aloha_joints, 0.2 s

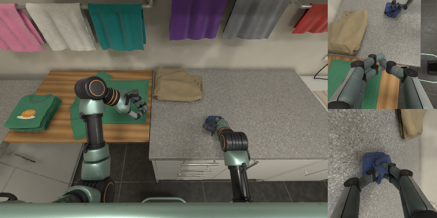R joints -17 -1 121 -6 -60 16, 486 -252 200, 70 -8 -71, 68 -24 70, 0, tips 0 -11 144, 12 3 147, -12 4 147. L joints 13 -5 118 31 -112 20, 485 88 323, 23 -56 -80, -97 -11 -20, 0, tips 0 3 140, 12 -3 146, -12 3 142. Torso joints 842. Base. Head 0 54. Camera 125 0 833, 58 0 -81, 0 -100 0
[0.228, -0.095, 2.056, 0.540, -1.948, 0.348, 0.00, 0.000, 0.003, 0.140, 0.012, -0.003, 0.146, -0.012, 0.003, 0.142, -0.289, -0.018, 2.115, -0.097, -1.045, 0.278, 0.00, 0.000, -0.011, 0.144, 0.012, 0.003, 0.147, -0.012, 0.004, 0.147, 0.842, 0.000, 0.000, 0.000, -0.002, 0.949]

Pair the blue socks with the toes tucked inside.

[0.228, -0.095, 2.057, 0.540, -1.948, 0.349, 0.00, 0.000, 0.008, 0.142, 0.012, -0.001, 0.145, -0.012, -0.008, 0.147, -0.290, -0.019, 2.117, -0.097, -1.045, 0.277, 0.00, 0.000, 0.016, 0.128, 0.012, -0.023, 0.132, -0.012, -0.019, 0.133, 0.842, 0.000, 0.000, 0.000, -0.002, 0.949]
